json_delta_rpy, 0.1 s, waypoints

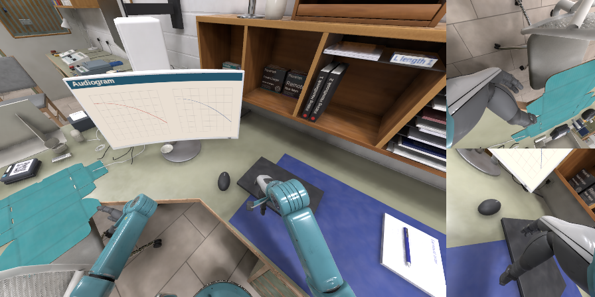R 430 -136 842, 0 0 -100, 100 0 0, 96, tips 15 -12 123, 21 106 124, 4 106 125. L 394 471 763, 18 98 0, -1 0 100, 65, tips 15 -6 124, 21 -86 126, 4 -87 125. Base. Camera 151 1 1365, 72 1 -70, 1 -100 0

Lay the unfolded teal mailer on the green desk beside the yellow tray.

{"right": {"position": {"x": 0.1, "y": 0.1, "z": 0.7}, "rotation": {"roll": 0.0, "pitch": -0.1, "yaw": 0.0}}, "left": {"position": {"x": 10.4, "y": 59.5, "z": -13.9}, "rotation": {"roll": -0.4, "pitch": -0.1, "yaw": 0.7}, "grip": 0.25, "thumb": {"thumb_x": 0.0, "thumb_y": -19.3, "thumb_z": 0.1}, "index": {"index_x": 0.0, "index_y": 20.9, "index_z": 0.1}, "middle": {"middle_x": 0.0, "middle_y": 22.5, "middle_z": 0.1}}, "base": {"forward": 0.7, "left": -0.1, "turn_left": 0.0}}
